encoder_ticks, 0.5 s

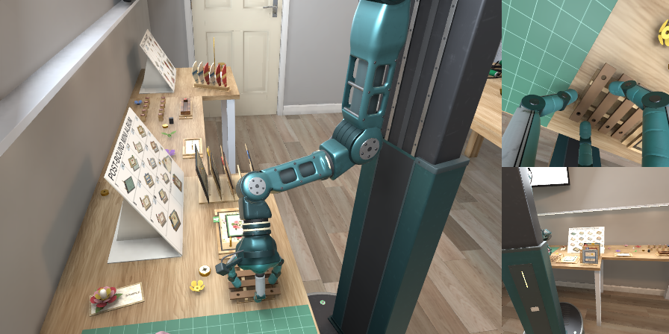R joints 2 -7 90 40 -75 97, 346 60 33, 0 0 -100, -28 -96 0, 60, tips 0 -22 153, 40 23 152, -40 23 153. Torso joints 806. Base. Camera 607 582 709, -36 -78 -52, -91 42 1
2068,1964,3077,2503,1190,3151,60,0,-22,153,40,23,152,-40,23,153,806,0,0,2048

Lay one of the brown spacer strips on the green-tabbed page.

2057,1978,3022,2510,1229,3132,59,0,-22,153,40,22,152,-40,23,153,806,0,0,2048
